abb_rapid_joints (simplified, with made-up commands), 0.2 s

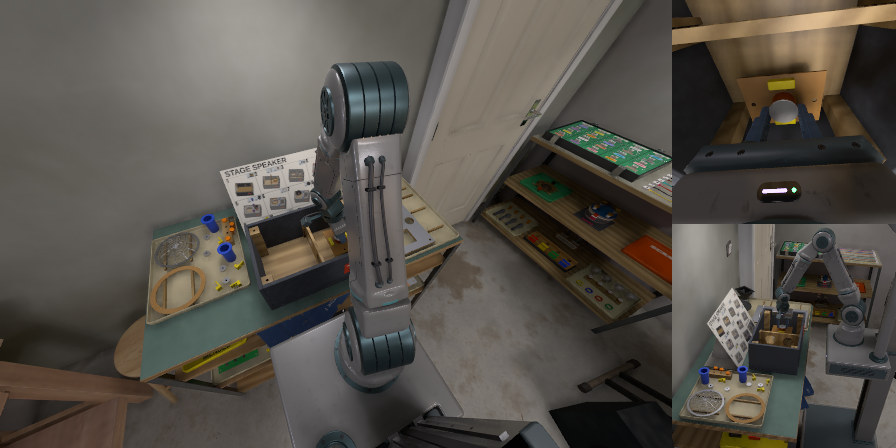R joints 13 25 5 131 -33 27 113, 428 -101 949, -1 -21 -98, 100 -2 -1, 39. Torso joints 591. Base. Camera -7 118 1598, 58 -27 -77, -42 -91 0
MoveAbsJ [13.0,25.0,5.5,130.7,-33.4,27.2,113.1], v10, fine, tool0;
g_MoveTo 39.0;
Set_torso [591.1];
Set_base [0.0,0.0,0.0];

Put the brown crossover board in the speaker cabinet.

MoveAbsJ [10.5,28.4,2.4,131.3,-36.3,23.1,116.5], v150, fine, tool0;
g_MoveTo 29.0;
Set_base [-0.2,0.0,0.0];
